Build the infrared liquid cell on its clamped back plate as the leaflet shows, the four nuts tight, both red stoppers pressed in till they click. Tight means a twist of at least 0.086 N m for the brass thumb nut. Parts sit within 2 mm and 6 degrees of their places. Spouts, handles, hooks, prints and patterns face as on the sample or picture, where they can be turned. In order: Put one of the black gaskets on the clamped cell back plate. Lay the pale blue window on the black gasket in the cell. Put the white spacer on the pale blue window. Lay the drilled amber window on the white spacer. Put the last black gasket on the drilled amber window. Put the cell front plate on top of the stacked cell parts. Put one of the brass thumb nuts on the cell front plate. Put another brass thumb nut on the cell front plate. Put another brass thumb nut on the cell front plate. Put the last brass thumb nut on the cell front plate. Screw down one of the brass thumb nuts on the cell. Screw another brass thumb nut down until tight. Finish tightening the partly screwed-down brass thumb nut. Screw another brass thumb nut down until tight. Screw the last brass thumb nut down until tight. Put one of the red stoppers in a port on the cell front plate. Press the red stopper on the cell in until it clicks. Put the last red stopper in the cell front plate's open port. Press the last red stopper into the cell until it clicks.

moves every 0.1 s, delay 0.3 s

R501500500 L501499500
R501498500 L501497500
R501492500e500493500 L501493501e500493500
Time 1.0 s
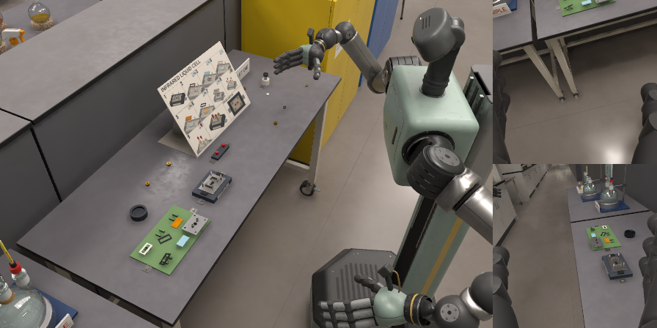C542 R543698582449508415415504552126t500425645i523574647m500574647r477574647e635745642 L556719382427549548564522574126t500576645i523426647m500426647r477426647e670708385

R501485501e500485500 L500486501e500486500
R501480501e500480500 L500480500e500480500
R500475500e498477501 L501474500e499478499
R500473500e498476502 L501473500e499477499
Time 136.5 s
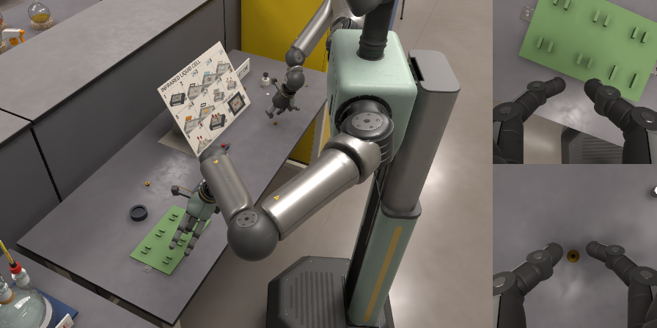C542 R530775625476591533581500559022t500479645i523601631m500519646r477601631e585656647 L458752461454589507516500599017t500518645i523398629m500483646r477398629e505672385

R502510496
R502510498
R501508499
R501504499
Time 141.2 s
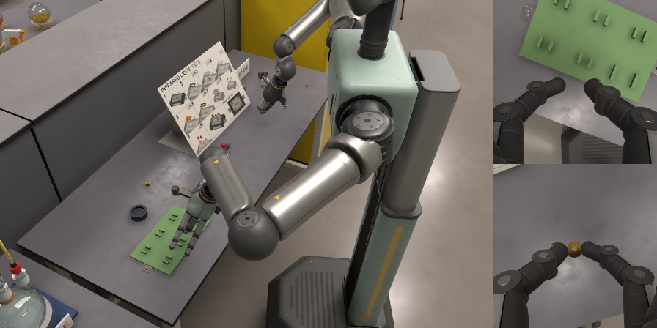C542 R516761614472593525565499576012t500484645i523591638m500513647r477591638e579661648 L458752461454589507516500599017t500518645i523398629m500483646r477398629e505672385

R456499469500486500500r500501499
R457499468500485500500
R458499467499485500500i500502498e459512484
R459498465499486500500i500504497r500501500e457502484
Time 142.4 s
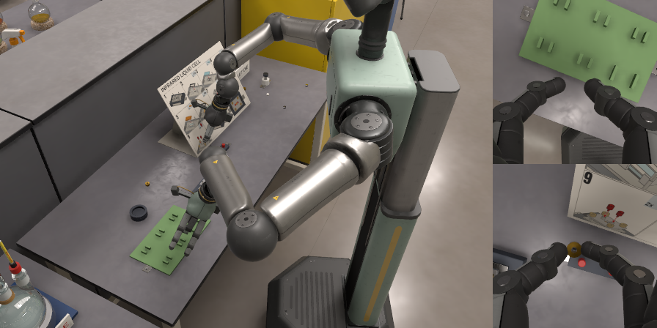C542 R463761568465594502506500600012t500484645i523595636m500513647r477591638e526681628 L458752461454589507516500599017t500518645i523398629m500483646r477398629e505672385

R505500447500487503500
R505502452500489502500
R504505460500491502500
R503508473499493501500
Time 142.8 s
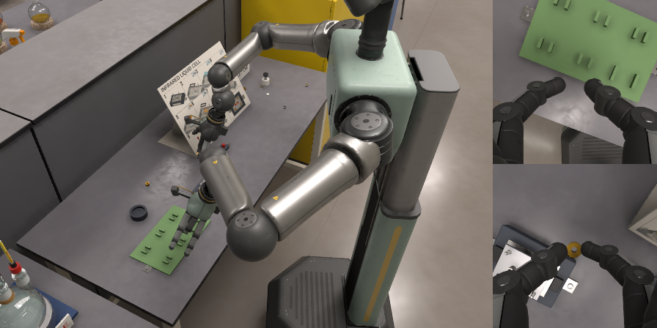C542 R461761545462592495486500599012t500484645i523595636m500513647r477591638e515684616 L458752461454589507516500599017t500518645i523398629m500483646r477398629e505672385

R502509485499496501500
R502506495
R502502499
hold
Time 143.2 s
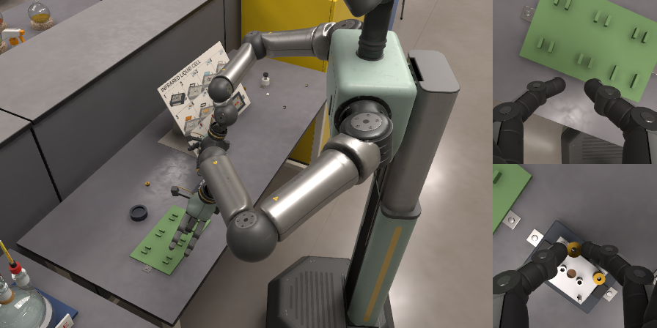C542 R462763527461591489472499596012t500484645i523595636m500513647r477591638e508687606 L458752461454589508516500599017t500518645i523398629m500483646r477398629e505672385

hold
hold
hold
R501499501
R501499502
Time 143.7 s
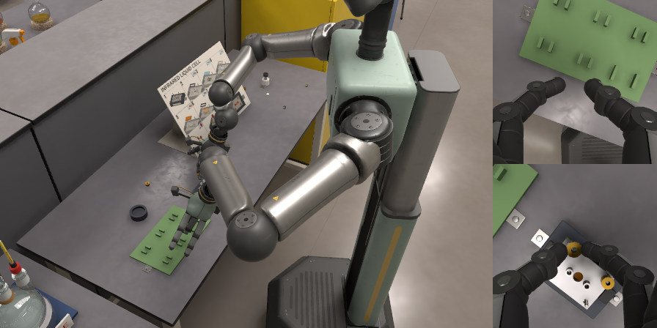C542 R462765526461591488471500596012t500484645i523595636m500513647r477591638e508689605 L458752461454589508516500599017t500518645i523398629m500483646r477398629e505672385

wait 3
R502500500
R503502499
R504503499
R504503499
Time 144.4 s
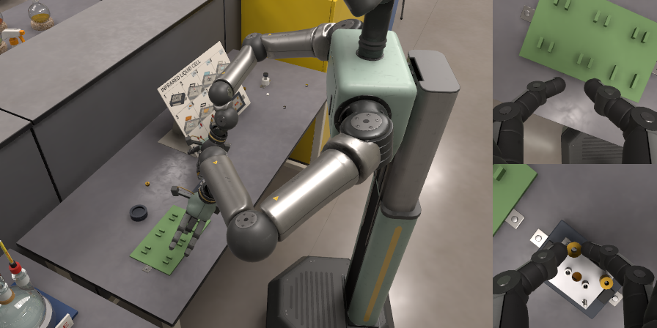C542 R462765526461591488471500596012t500484645i523595636m500513647r477591638e509689606 L458752461454589508516500599017t500518645i523398629m500483646r477398629e505672385

R504504498500500501500
R504504498
R504504499
R504504499
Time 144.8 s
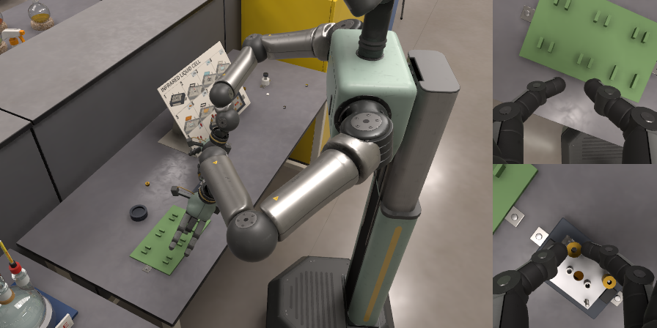C542 R463766526461591488471500596012t500484645i523595636m500513647r477591638e509690606 L458752461454589508516500599017t500518645i523398629m500483646r477398629e505672385

R503504499500500501500
R501503500
R501503501
R501504501
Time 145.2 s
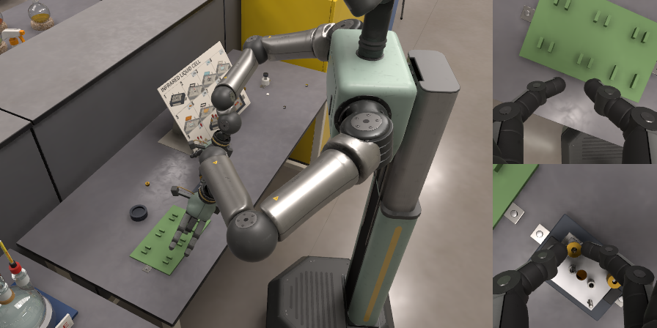C542 R465769525460591488471500596012t500484645i523595636m500513647r477591638e509691605 L458752461454589508516500599017t500518645i523398629m500483646r477398629e505672385

R501504500
R501504500
hold
hold
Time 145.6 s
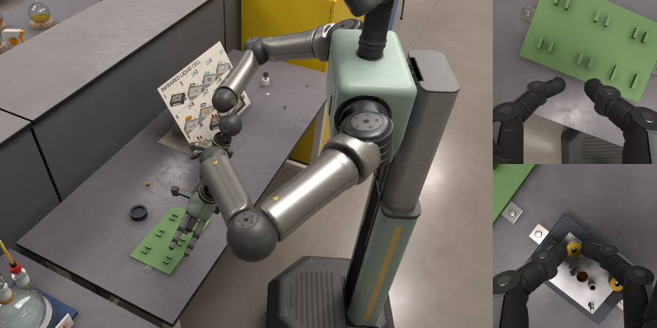C542 R465770525459591488471499596012t500484645i523595636m500513647r477591638e510692605 L458752461454589508516500599017t500518645i523398629m500483646r477398629e505672385

R501500501
hold
hold
Rt500502499m500497499
R501499501t500501500m500501500
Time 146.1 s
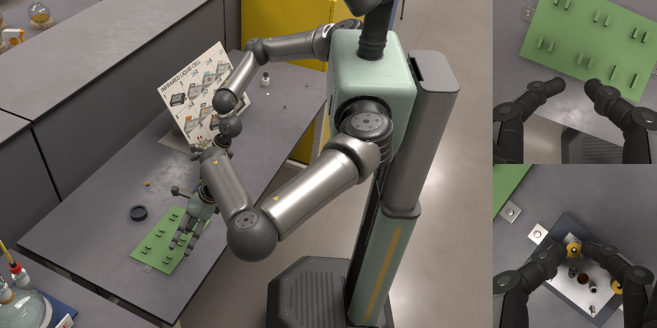C542 R465772525459591488471499596012t500483645i523595636m500513647r477591638e510693605 L458752461454589508516500599017t500518645i523398629m500483646r477398629e505672385

Rt500499500
Rm500501500
Rt500499500m500501500
Rt500498500m500502500
R501499500t500496500m500504500
hold
Rt500498500i500501499m500503500r500502499
Rt500500499i500504497r500507495
Ri500505496r500508493
Ri500507494r500508494
R501498500i500504496r500506495
Ri500504497
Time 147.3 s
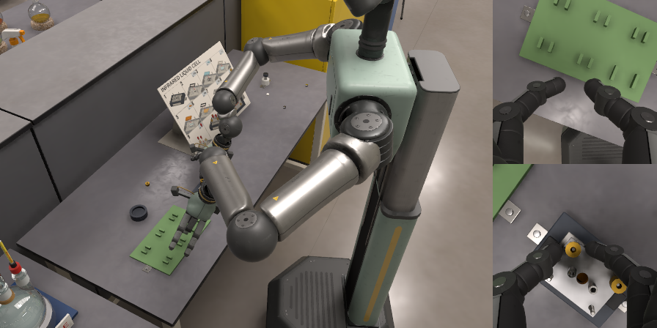C542 R465772525459591488471499596022t500479645i523596635m500518647r477595636e510693605 L458752461454589508516500599017t500518645i523398629m500483646r477398629e505672385

R501494500i500504496
R501488500i500503498r500501499
R495482501i500504496
R485478503500501501500
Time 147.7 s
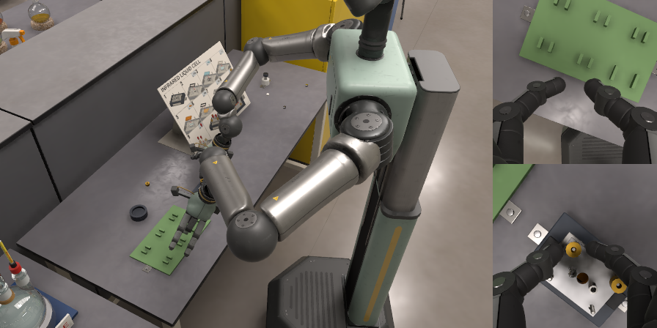C542 R465771525459591488471499596021t500480645i523598633m500519647r477602630e510693605 L458752461454589508516500599017t500518645i523398629m500483646r477398629e505672385

R471479505500503502500i500502498
R460487507500503503500
R453493509500503503500
R451497511500504503500
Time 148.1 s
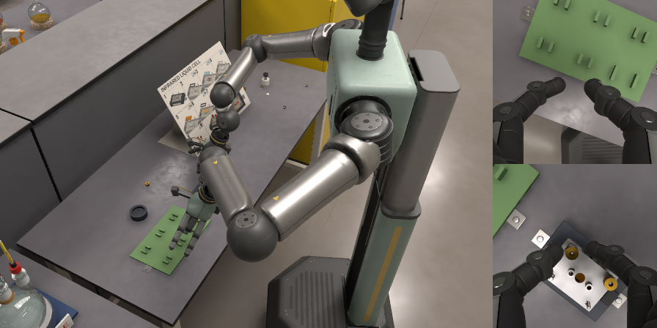C542 R461765525458590488472499596021t500480645i523602630m500519647r477602629e508689605 L458752461454589508516500599017t500518645i523398629m500483646r477398629e505672385

R451498510500504504500
R451498509499503504500
R453501509499503504500
R453507510500503504500
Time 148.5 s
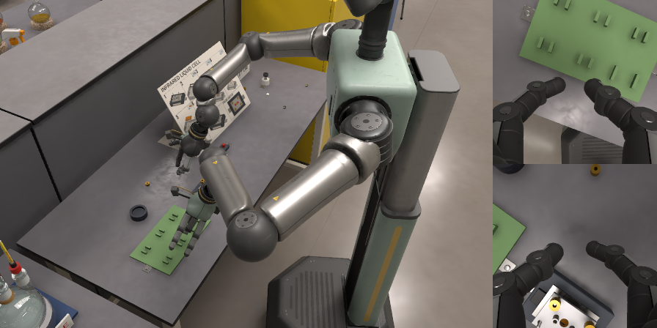C542 R442761528455589491477498597021t500480645i523603629m500519647r477602629e505686602 L458752461454589508516500599017t500518645i523398629m500483646r477398629e505672385

R461515509500503503500
R473523506500503503500
R487525503500502503500e496505487
R496521502e497503491
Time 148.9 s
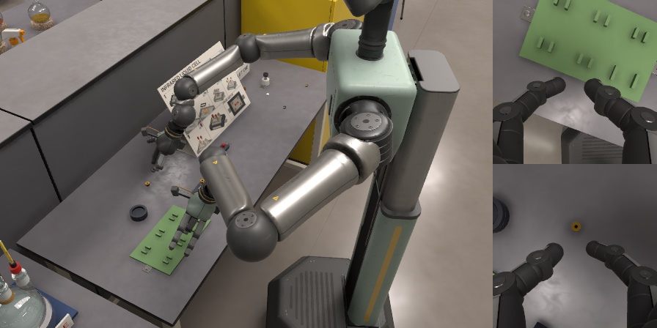C542 R420763532450586492481498598021t500480645i523603629m500519647r477602629e502685596 L458752461454589508516500599017t500518645i523398629m500483646r477398629e505672385

R500512501e499503495
R502506500e500502497
hold
R501499501
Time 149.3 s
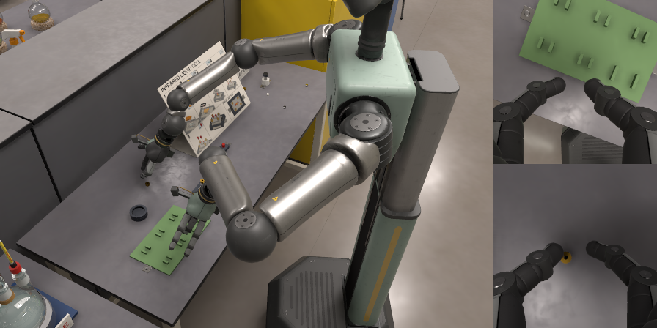C542 R411773533448585494484498599021t500480645i523603629m500519647r477602629e500687590 L458752461454589508516500599017t500518645i523398629m500483646r477398629e505672385

hold
R502501500
R504505497
R506508496
R507510495
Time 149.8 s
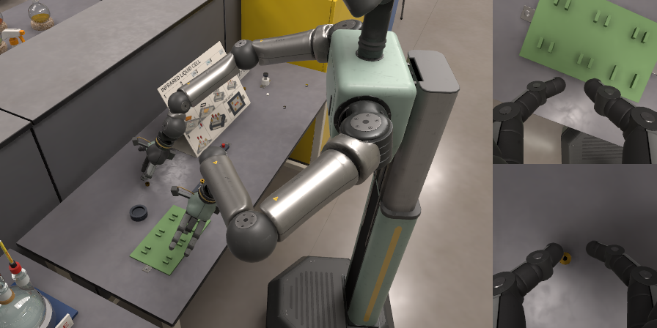C542 R412775533448585494484498599021t500480645i523603629m500519647r477602629e500687590 L458752461454589508516500599017t500518645i523398629m500483646r477398629e505672385

R506510496
R505511497
R504511498e498502493
R502510499e497499492
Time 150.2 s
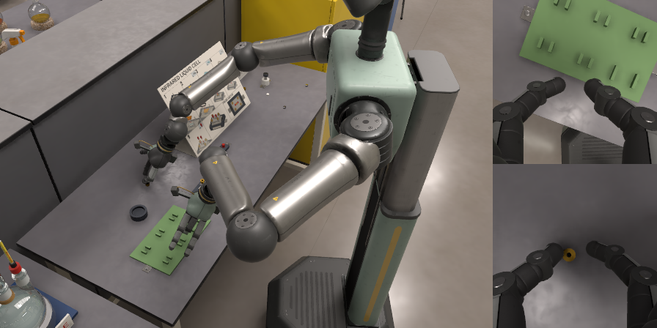C542 R413778532448585494485498599021t500480645i523603629m500519647r477602629e500689589 L458752461454589508516500599017t500518645i523398629m500483646r477398629e505672385

R500506500e498499494
Re499501496
Rt500499501
Rt500500501m500498500
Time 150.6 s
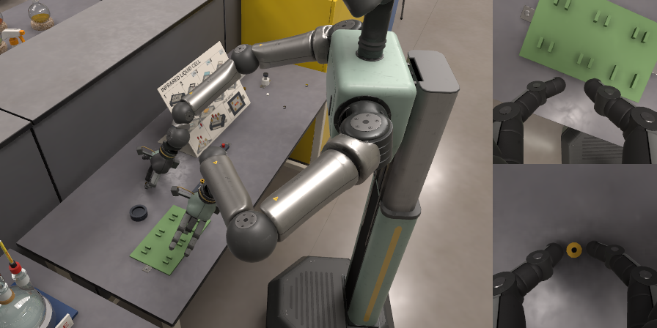C542 R415783530448585494485498599021t500480645i523603629m500519647r477602629e500690587 L458752461454589508516500599017t500518645i523398629m500483646r477398629e505672385

Rt500503501m500494500
Rt500504501
Rt500504500m500494500
Rt500505500m500494500
Rt500506500m500494500
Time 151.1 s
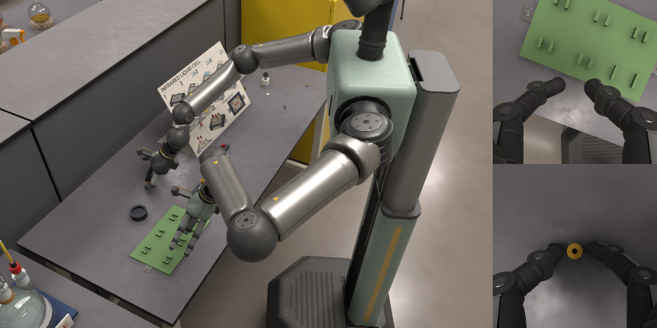C542 R414783530448585493484498599019t500480645i523603629m500517647r477602629e500690587 L458752461454589508516500599017t500518645i523398629m500483646r477398629e505672385

Rt500503499i500499501m500495498r500499501
Rt500506497i500494505m500491495r500494505
hold
Rt500508497i500494505m500490496r500494505
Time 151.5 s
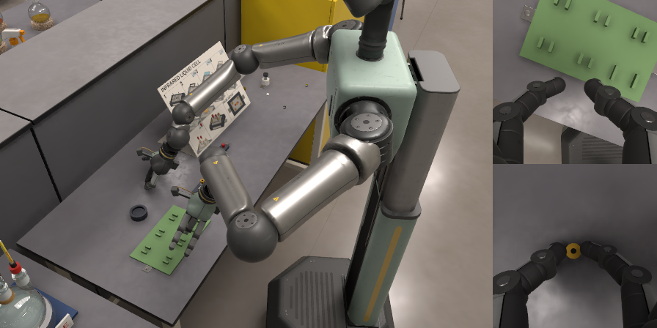C542 R414783530447585493484498599012t500483646i523603629m500512648r477602629e500690587 L458752461454589508516500599017t500518645i523398629m500483646r477398629e505672385

Ri500494505m500491497r500494505
Ri500494505r500494505
Ri500493505r500493505
Ri500496503r500497502
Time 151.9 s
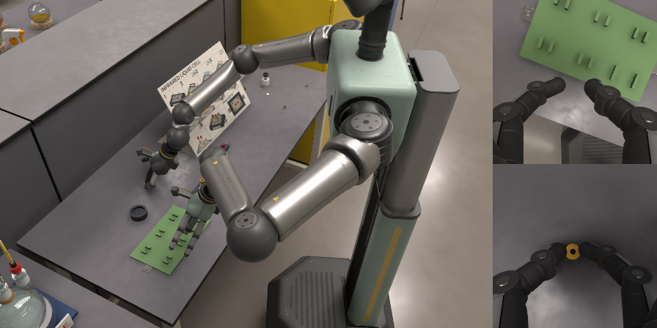C542 R414783530447585493484498599010t500483645i523597634m500511646r477597634e500690587 L458752461454589508516500599017t500518645i523398629m500483646r477398629e505672385

hold
Ri500499501r500498501
Ri500500499r500497502
R502499502
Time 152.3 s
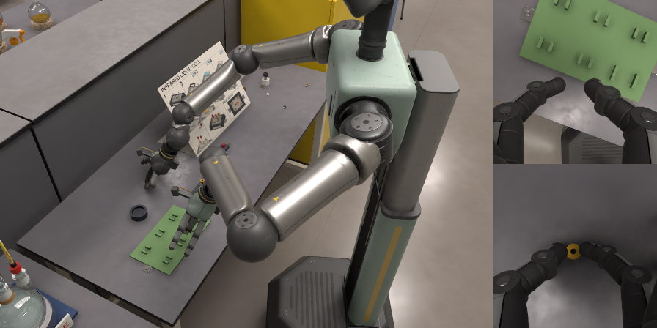C542 R414783530447585493484498599010t500484645i523590639m500511647r477590639e500690587 L458752461454589508516500599017t500518645i523398629m500483646r477398629e505672385

R502498502r500497502
R501495501i500503498m500491497r500498501
R501493500t500505499i500506496m500492498r500501499
R501492500i500507495m500493498
R501492500i500506495m500492497
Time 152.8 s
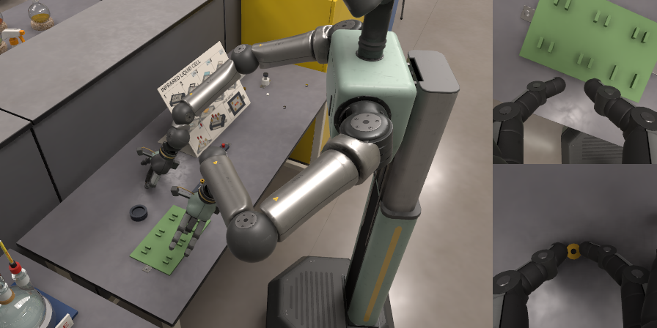C542 R415783531448585494484498599010t500484645i523587641m500512647r477588640e500689587 L458752461454589508516500599017t500518645i523398629m500483646r477398629e505672385

Ri500505496
Rr500501499
hold
hold
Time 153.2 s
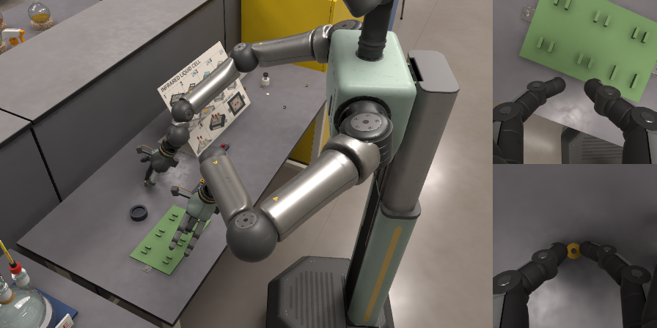C542 R414781530448585494484498599010t500484645i523590639m500512647r477589640e499688588 L458752461454589508516500599017t500518645i523398629m500483646r477398629e505672385

R502491500500501500500
R504482500500503500500
R509472499500505500500
R517468496499507500500
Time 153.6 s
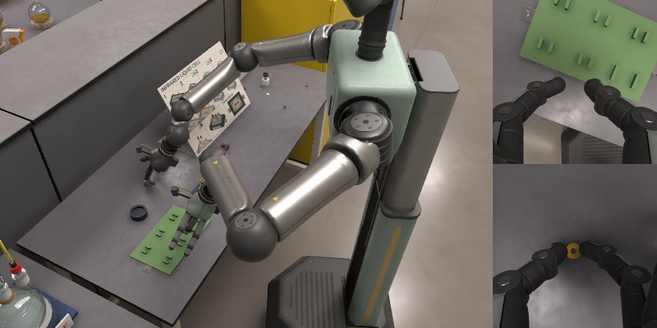C542 R415780530448585494485498599010t500484645i523591639m500512647r477590639e499688588 L458752461454589508516500599017t500518645i523398629m500483646r477398629e505672385

R530469493499509499500
R543477491500511499500
R551487490500511499500t500506498m500492497
R555496489500511499500m500491497r500499501
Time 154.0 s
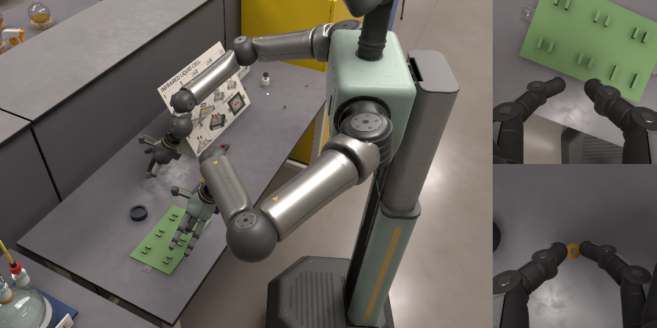C542 R422767529448585499495499600010t500484645i523591639m500512647r477590639e499683592 L458752461454589508516500599017t500518645i523398629m500483646r477398629e505672385

R555500488500512499500t500507498i500503498m500490496r500498502e496505485
R555501487500512500500i500502498m500489496r500496503e489492477
R554501487500511500500i500501499e481469467
R553501488500511500500r500498501e477452457
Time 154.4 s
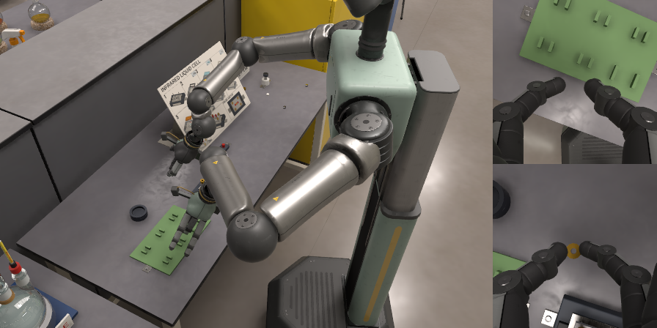C542 R444763525449585507512499599010t500484645i523591639m500512647r477589639e499685590 L458752461454589508516500599017t500518645i523398629m500483646r477398629e505672385

R548503491501510500500i500496503e481454450
R542506494501509500500e488466451
R528510497501506499500t500507497r500498501e495483464
R515511500501504499500i500501499e498490475
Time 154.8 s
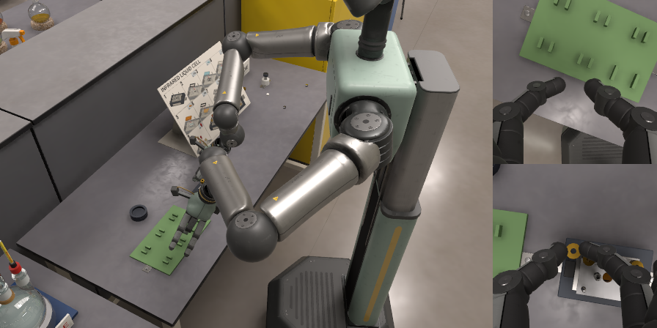C542 R464763521449585514525500597010t500484646i523592638m500511647r477586641e493674579 L458752461454589508516500599017t500518645i523398629m500483646r477398629e505672385

R506508501i500503498m500491496e499496488
Rt500505498i500504497m500493497r500500499
Rr500503498
Ri500503498r500505497
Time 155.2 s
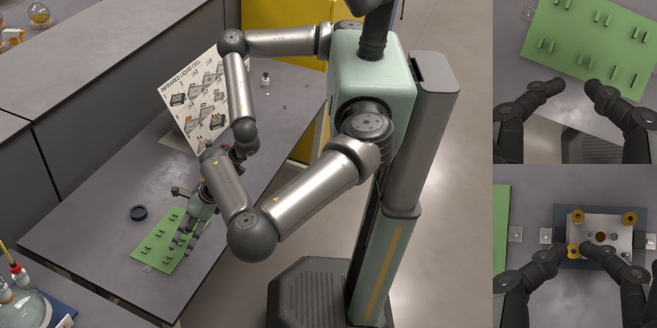C542 R474768520450585519533498594010t500484645i523589640m500512647r477585642e490664563 L458752461454589508516500599017t500518645i523398629m500483646r477398629e505672385

Rm500492497
R502500501e500498499
R502502501500500499500i500504497r500502499e499495498
R502502501e499493496
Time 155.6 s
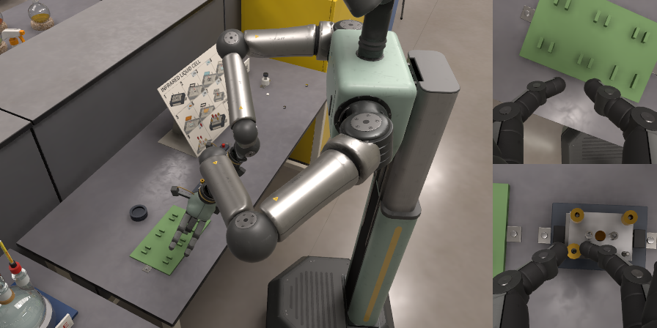C542 R474768520451585519533498594010t500484645i523591639m500512647r477588640e490664561 L458752461454589508516500599017t500518645i523398629m500483646r477398629e505672385

R501502501500500499500e499493496
R501502501e500495497
R501503501e499495495
R501504501e500496494
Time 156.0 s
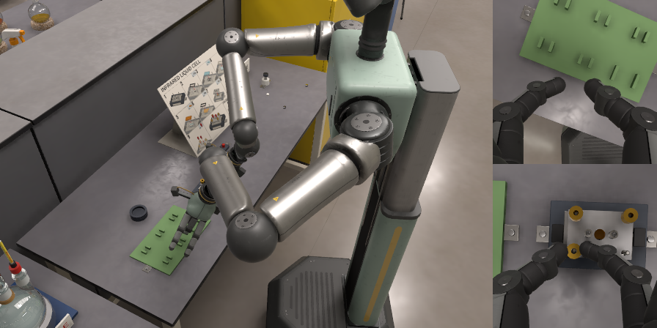C542 R474769520452585519533497594010t500484645i523595636m500512647r477590639e490662560 L458752461454589508516500599017t500518645i523398629m500483646r477398629e505672385

R501504501e500496494
R501503501
R501503500
hold
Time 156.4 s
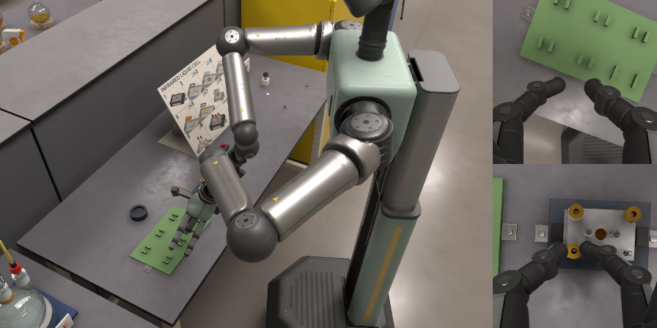C542 R474771520452586519533497594010t500484645i523596635m500512647r477590639e490660557 L458752461454589508516500599017t500518645i523398629m500483646r477398629e505672385

hold
hold
Rt500502500m500496499
Rt500499500m500499500
Rm500501500
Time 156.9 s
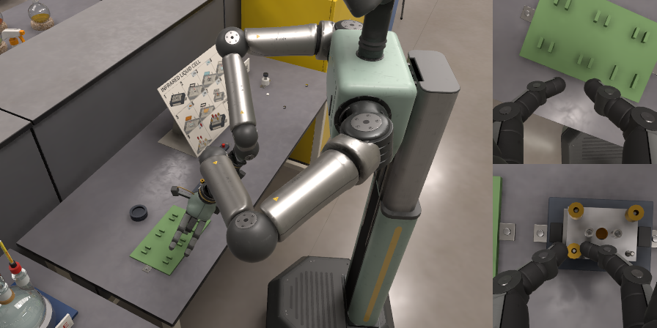C542 R474772520452586519533497594012t500484646i523596635m500513648r477590639e490660556 L458752461454589508516500599017t500518645i523398629m500483646r477398629e505672385

hold
Rt500499500m500501500
Rt500498500
Rt500495500m500505500r500501499 L501499501
Ri500503497m500507499r500506495
Rt500498500i500505496m500505499r500509493
Rm500502499r500510493
Rm500499500
Ri500504496m500499500r500504497
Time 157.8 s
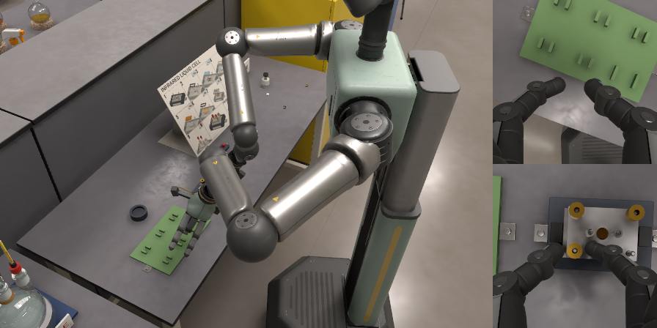C542 R474772520452586519533497594022t500479645i523596635m500519647r477593637e490660556 L458752461454589508516500599017t500518645i523398629m500483646r477398629e505672385

R501499501i500503497r500502498
hold
R501498501i500504496
hold
R501494501
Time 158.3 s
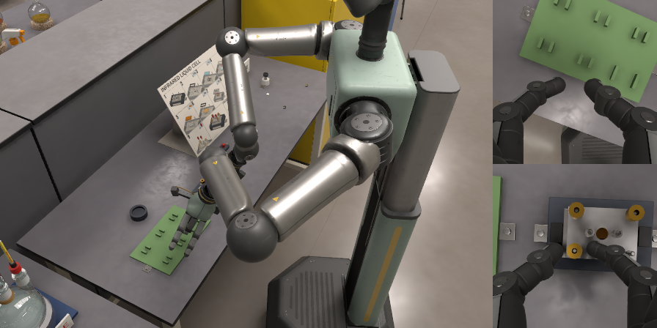C542 R474772520452586519533497594022t500479645i523599632m500519647r477602630e490660556 L458752461454589508516500599017t500518645i523398629m500483646r477398629e505672385

R501489501
R502483500e501484501
R502476500499500500500e502472496
R501475500e503470496
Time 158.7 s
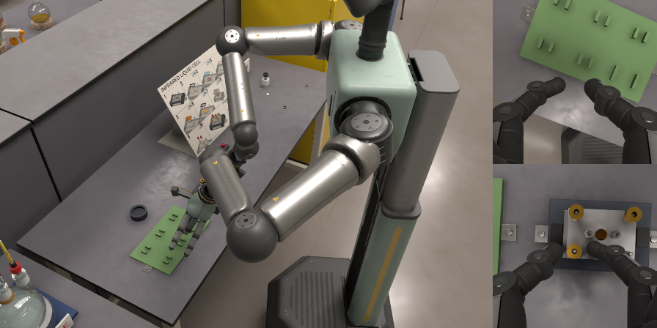C542 R474770520452586519533497594022t500479645i523600632m500519647r477602629e490659557 L458752461454589508516500599017t500518645i523398629m500483646r477398629e505672385

R501480500e502482501
R501488500e501492502
R501495501
hold
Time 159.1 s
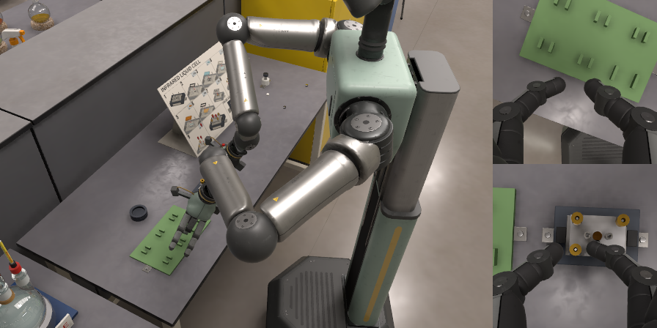C542 R474761520452586519533498594022t500479645i523600632m500519647r477603629e491649556 L458752461454589508516500599017t500518645i523398629m500483646r477398629e505672385

R501499501
hold
B499497500
B495488500
B489474500
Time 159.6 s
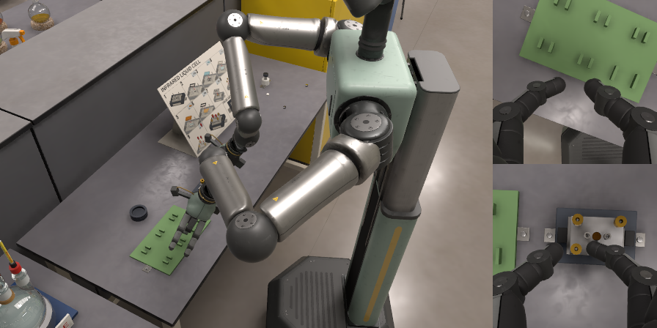C542 R474759520452586519533498594022t500479645i523600632m500519647r477603629e491646556 L458752461454589508516500599017t500518645i523398629m500483646r477398629e505672385

B483462501
B479452501
B477447501
B477444501
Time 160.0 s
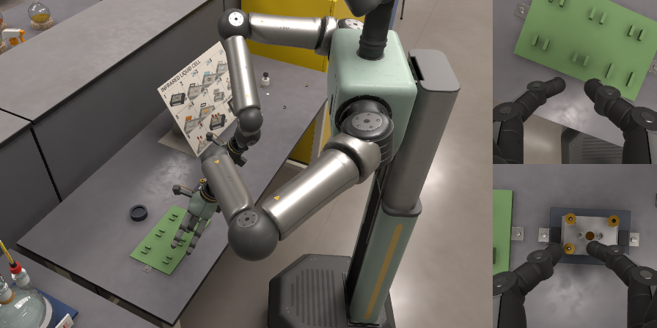C542 R476760523453586519533497594022t500479645i523600632m500519647r477603629e494646561 L460753464454589508515499599017t500518645i523398629m500483646r477398629e508672390

B477447501
B480454500
B484463500
B489473501
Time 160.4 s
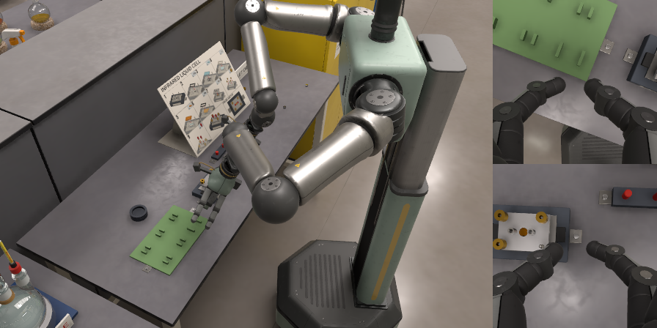C542 R488759547452586518533498594022t500479645i523600632m500519647r477603629e505646583 L472752488454588507515500599017t500518645i523398629m500483646r477398629e519672412

B494487501
hold
hold
hold
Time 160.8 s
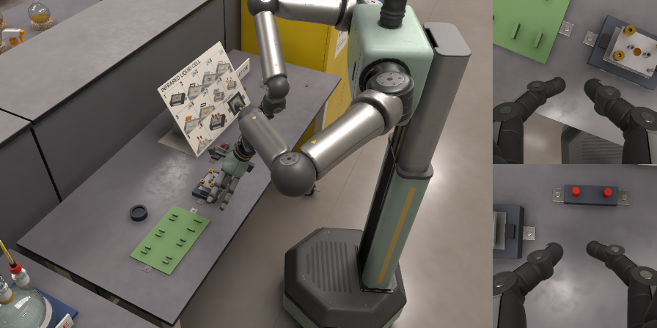C542 R496759563452586518532498595022t500479645i523600632m500519647r477603629e513646599 L481752504454589507515500599017t500518645i523398629m500483646r477398629e528672428

hold
hold
hold
hold
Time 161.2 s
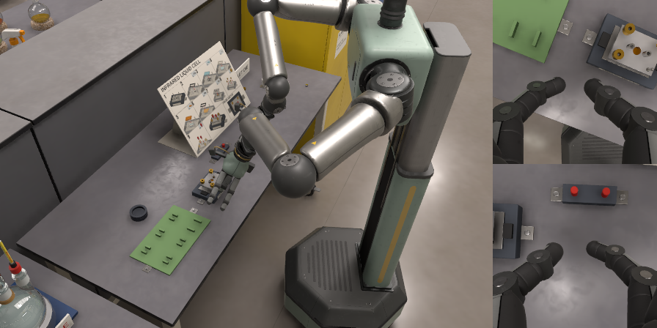C542 R496759562452586519532497595022t500479645i523600632m500519647r477603629e513647599 L480753503454589507515499599017t500518645i523398629m500483646r477398629e528672428

hold
hold
R501498501 L501499499
R502492503 L504498494500498500500
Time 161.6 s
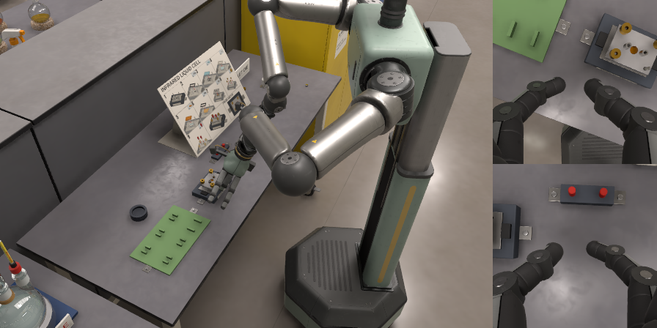C542 R497759563452586518532498595022t500479645i523600632m500519647r477603629e514646600 L481752504454589507515500599017t500518645i523398629m500483646r477398629e528672429

R503486507 L507498487500496500500
R507486519499500498500 L510499476500494499500
R511490532499499497500 L512499466500491499500
R513495543499499497500 L514498459499488499500
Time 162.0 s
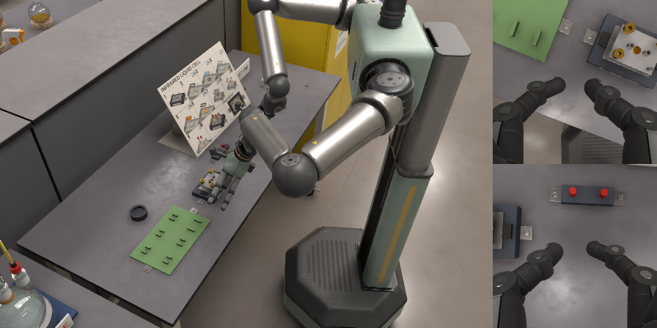C542 R497758563452586519532498595022t500479645i523600632m500519647r477603629e514645600 L481752502454589507514499599017t500518645i523398629m500483646r477398629e529672428

R515498550499499496500 L516498454499486499500
R514500553498499496500 L517498452500485499500
R513501553498499496500e522504569 L517498452500485499500
R511501554499499496500e531512577 L515499456499487499500
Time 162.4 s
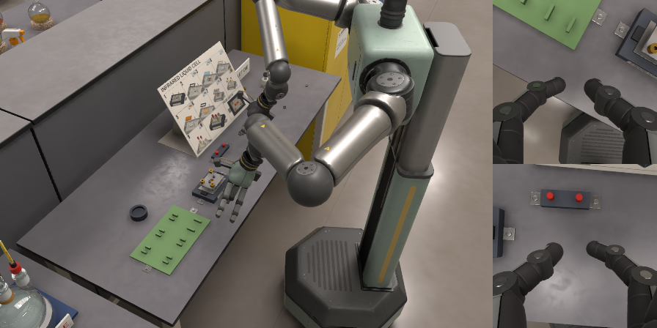C542 R500754576455588517531498595022t500479645i523600632m500519647r477603629e515641614 L486752488455589501501499600017t500518645i523398629m500483646r477398629e538671419

R509501554499499495500e543519581 L513499463499490499500
R506501554498499495500e554524579 L510499473499493500500
R505502554498499496500e561524569 L507499482499495500500
R503501555499499496500e565525558 L504499491
